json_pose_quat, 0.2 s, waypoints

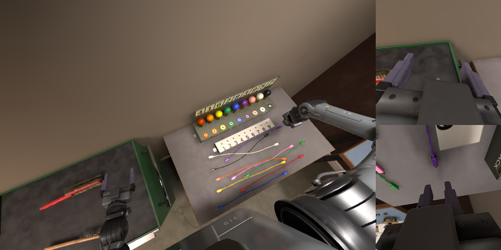R 241 -755 101, -1 -43 -90, 100 -2 0, 26. L 351 246 265, 91 -12 -40, -21 -96 -18, 94. Base. Head -25 68. Camera 211 -24 903, 33 -16 -93, -42 -91 0
{"right": {"position": [0.241, -0.755, 0.101], "rotation": [0.155, 0.696, 0.683, -0.156], "gripper": 0.026}, "left": {"position": [0.351, 0.246, 0.265], "rotation": [0.017, -0.826, 0.137, -0.546], "gripper": 0.094}, "base": [0.000, 0.000, 0.000], "head": [-0.435, 1.195]}

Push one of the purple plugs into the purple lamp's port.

{"right": {"position": [0.240, -0.751, 0.063], "rotation": [0.183, 0.690, 0.676, -0.182]}, "left": {"position": [0.351, 0.247, 0.265]}, "head": [-0.433, 1.194]}
